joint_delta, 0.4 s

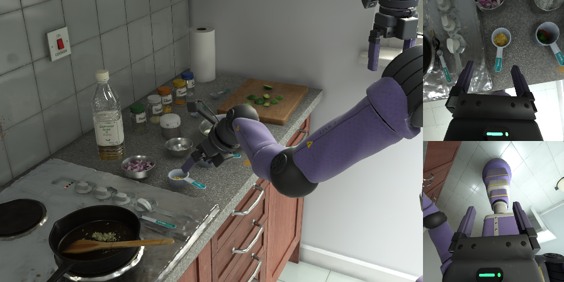R joints 122 17 -92 106 118 -89 88, 277 16 338, 0 0 -100, 0 -100 0, 68. L joints 30 34 -18 76 11 -65 33, 470 343 87, 53 35 -77, 41 -90 -13, 68. Torso joints 417. Camera -453 674 659, 82 -32 -47, -38 -93 -2

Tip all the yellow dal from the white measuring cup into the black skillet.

R500499500499500500500500 L503471494489464506507500
